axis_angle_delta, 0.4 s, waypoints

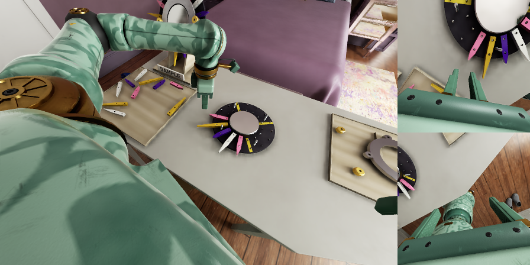R 384 -155 256, 0 0 -100, 0 -100 0, 110. L 462 317 76, 1 0 -100, -72 -70 0, 24. Base. Head 48 57. Camera 192 52 456, 36 40 -84, 74 -67 0

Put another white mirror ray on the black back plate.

right position: 0.0 0.0 0.0; rotation: -0.48 -0.88 -0.02 0.1
left position: -5.5 10.0 0.0; rotation: -0.01 0.02 1.00 25.9
base: 0.0 0.0 0.0
